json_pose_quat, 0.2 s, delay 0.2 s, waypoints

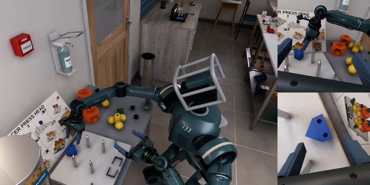R 638 -242 119, 28 22 -93, 62 -79 1, 68. L 400 -3 301, 48 -87 -7, -88 -48 -7, 110. Base. Camera 600 594 1078, -30 -72 -62, -93 36 4
{"right": {"position": [0.638, -0.242, 0.119], "rotation": [0.057, -0.930, -0.321, -0.171], "gripper": 0.068}, "left": {"position": [0.400, -0.003, 0.301], "rotation": [0.325, 0.616, -0.394, 0.600], "gripper": 0.110}, "base": [0.000, 0.000, 0.000]}

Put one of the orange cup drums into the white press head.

{"right": {"position": [0.598, -0.317, 0.146], "rotation": [0.009, -0.977, -0.091, -0.191], "gripper": 0.065}, "base": [0.000, 0.000, -0.001]}
